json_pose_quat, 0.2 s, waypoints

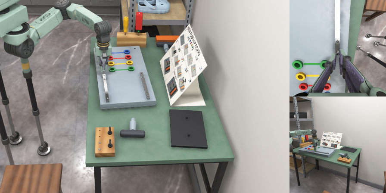R 591 214 100, 0 0 -100, -83 -56 0, 8. Base. Camera 1365 -1124 1197, -28 71 -64, 91 41 6
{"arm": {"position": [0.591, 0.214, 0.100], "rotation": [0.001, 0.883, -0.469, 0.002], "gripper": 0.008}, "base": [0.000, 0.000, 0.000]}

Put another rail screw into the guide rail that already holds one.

{"arm": {"position": [0.590, 0.218, 0.097], "rotation": [0.000, 0.884, -0.468, -0.001], "gripper": 0.006}}
